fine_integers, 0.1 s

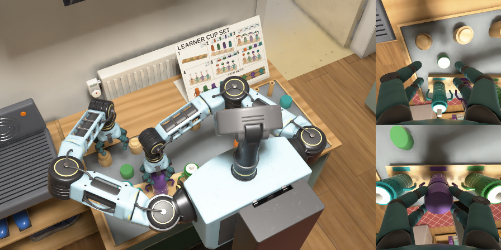R 319 160 157, 0 0 -100, -17 -99 0, 35, tips 20 -26 130, 19 26 130, -19 27 130, -19 -25 130. L 500 260 176, 0 0 -100, -17 -99 0, 60, tips 19 38 131, 19 -39 131, -19 -38 131, -19 38 131. Base. Camera -359 343 1403, 54 -25 -81, -45 -89 -3
31914,16024,15668,-31280,2675,-11,3545,1953,-2557,12953,1857,2608,13024,-1857,2655,13030,-1857,-2517,13013,50025,26024,17570,-31273,2683,-23,6036,1871,3786,13078,1857,-3871,13062,-1857,-3804,13062,-1857,3808,13073,0,0,0

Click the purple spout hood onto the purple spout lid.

31929,16110,15810,-31285,2679,16,2069,1893,43,11930,1857,-1399,10931,-1857,-1440,10930,-1857,1349,10933,50132,26091,17538,-31285,2681,-8,6039,1881,3872,13056,1857,-3851,13065,-1857,-3771,13061,-1857,3820,13077,2,13,2
